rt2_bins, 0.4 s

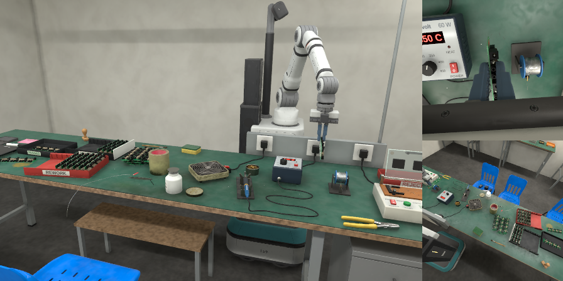R 229 -511 196, 0 -1 -100, 100 -3 0, 8. Base. Camera 110 -1832 569, -26 92 -30, 96 27 0

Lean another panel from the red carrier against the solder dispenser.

0 128 128 128 128 128 128 254 133 128 128
